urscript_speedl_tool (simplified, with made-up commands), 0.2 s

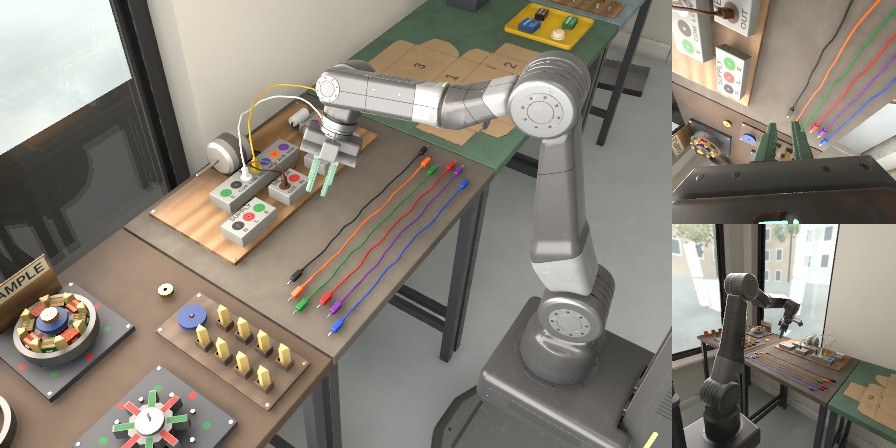R -62 851 957, -33 91 -26, 94 29 -18, 19. Base. Camera 1839, -2 71 71, 100 3 0

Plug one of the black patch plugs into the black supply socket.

speedl(in_tool([-0.112, -0.008, 0.090, 0.01, -0.40, 0.60]), a=5)
rq_move(211)
set_base([0.000, 0.000, 0.00])
